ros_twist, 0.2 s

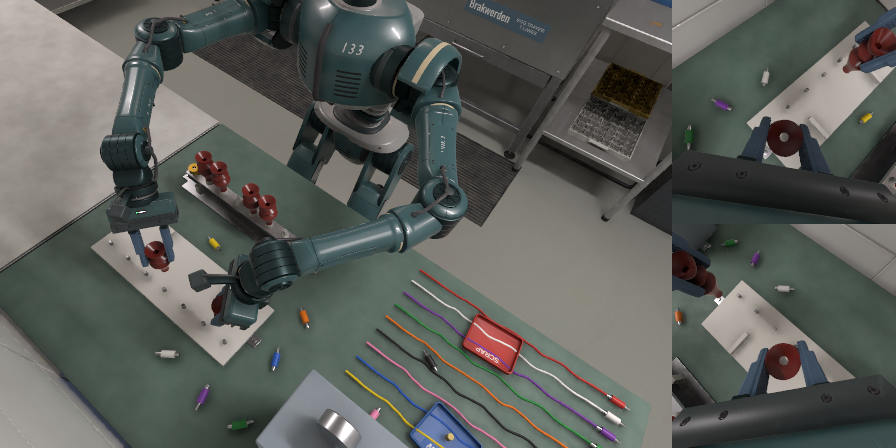R 647 13 126, 29 40 -87, 82 -58 1, 36. L 643 184 126, 29 -40 -87, -80 -60 1, 36. Base. Camera 780 478 834, -49 -29 -82, -61 78 9

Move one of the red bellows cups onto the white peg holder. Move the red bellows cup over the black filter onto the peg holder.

right_twist: {linear: {x: 0.090, y: 0.007, z: -0.104}, angular: {x: 0.00, y: -0.01, z: -0.11}}
right_gripper: {position: 0.000}
left_twist: {linear: {x: 0.091, y: 0.025, z: -0.107}, angular: {x: -0.02, y: -0.03, z: 0.11}}
left_gripper: {position: 0.000}
cmd_vel: {linear: {x: 0.000, y: 0.000}, angular: {z: 0.00}}
